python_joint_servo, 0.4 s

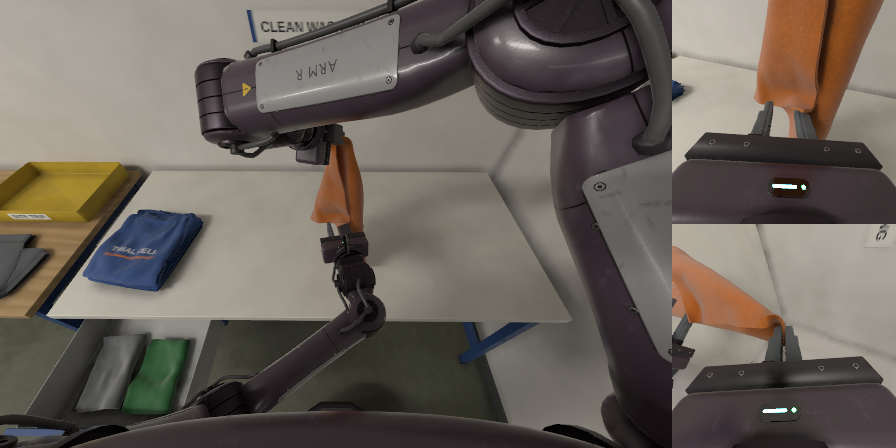R joints 129 -16 -123 75 -83 -4 103, 619 -4 1347, 72 -42 -55, 56 -12 82, 4. L joints 12 -6 -55 81 67 -24 -1, 582 -2 1096, 94 19 -29, 20 -98 0, 30. Torso joints 937. Base. Head 0 50. Camera 133 0 1643, 64 0 -77, 0 -100 0
right.servo_j([2.249, -0.279, -2.154, 1.306, -1.456, -0.066, 1.796])
right.gripper.move(0.004)
left.servo_j([0.214, -0.113, -0.952, 1.421, 1.162, -0.417, -0.019])
left.gripper.move(0.030)
torso.move(0.937)
base.move(0.000, 0.000, 0.000)
head.move(-0.001, 0.871)

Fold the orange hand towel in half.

right.servo_j([2.249, -0.279, -2.154, 1.303, -1.457, -0.065, 1.794])
right.gripper.move(0.000)
left.servo_j([0.249, -0.087, -1.000, 1.414, 1.193, -0.461, 0.012])
